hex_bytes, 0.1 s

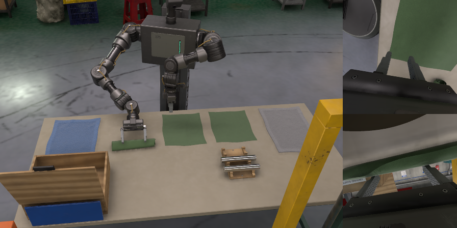R -181 1218 1276, 11 30 -95, 99 0 11, 108. L 12 1181 1516, 0 100 0, 11 0 -99, 42. Base. Camera 1259, 1 63 78, 100 -1 0

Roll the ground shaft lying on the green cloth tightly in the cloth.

7F77F683380080080004A8008008008008008009E1800800800
